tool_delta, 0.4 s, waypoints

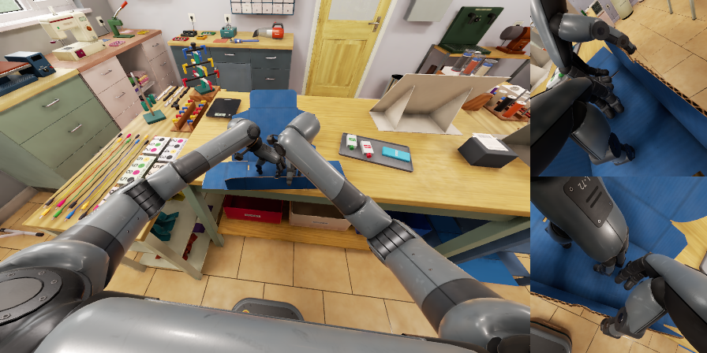R 94 506 422, -8 90 -43, 20 44 88, 62, tips 18 13 124, 28 91 125, 6 91 124, -17 91 121. L 19 544 479, 0 100 1, -100 0 6, 53, tips 14 -9 123, 26 -78 124, 6 -79 124, -16 -81 121. Base. Head 7 50. Camera 563, 0 77 64, 100 0 0

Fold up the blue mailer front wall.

R505516513501498496503t502496501i500500499m500500500r500501500 L501503524499502500497t503496500i500497501m500499500r500500500 B500500500
